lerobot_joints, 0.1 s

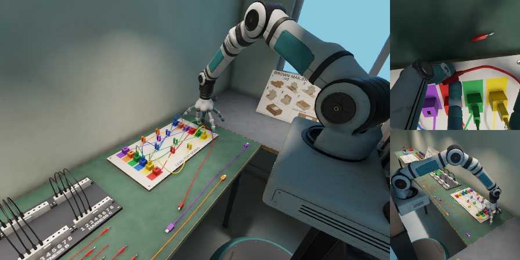R joints 32 61 77 0 42 -145, 595 -330 809, 0 0 -100, -39 92 0, 80, tips 0 -14 147, 111 -36 129, 69 94 130, -7 10 147, -110 -36 130. Torso joints 735. Base. Camera 162 532 1367, 41 -74 -54, -85 -52 7
{"j1.pos": 31.8, "j2.pos": 61.4, "j3.pos": 76.8, "j4.pos": 0.3, "j5.pos": 41.7, "j6.pos": -144.7, "grip.pos": 50, "thumb_x.pos": 0.0, "thumb_y.pos": -14.3, "thumb_z.pos": 147.1, "index_x.pos": 111.2, "index_y.pos": -36.5, "index_z.pos": 129.4, "middle_x.pos": 69.0, "middle_y.pos": 94.3, "middle_z.pos": 129.5, "ring_x.pos": -7.0, "ring_y.pos": 10.0, "ring_z.pos": 146.8, "little_x.pos": -110.4, "little_y.pos": -36.0, "little_z.pos": 130.1, "t1.pos": 735.2, "forward.pos": 0.0, "left.pos": 0.0, "turn_left.pos": 0.0}

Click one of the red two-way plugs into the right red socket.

{"j1.pos": 31.7, "j2.pos": 61.4, "j3.pos": 76.8, "j4.pos": 0.3, "j5.pos": 41.7, "j6.pos": -144.7, "grip.pos": 50, "thumb_x.pos": 0.0, "thumb_y.pos": -14.5, "thumb_z.pos": 147.8, "index_x.pos": 111.7, "index_y.pos": -35.9, "index_z.pos": 129.4, "middle_x.pos": 69.4, "middle_y.pos": 94.7, "middle_z.pos": 129.0, "ring_x.pos": -6.8, "ring_y.pos": 9.8, "ring_z.pos": 146.6, "little_x.pos": -111.5, "little_y.pos": -36.3, "little_z.pos": 129.0, "t1.pos": 735.1, "forward.pos": 0.0, "left.pos": 0.0, "turn_left.pos": 0.0}
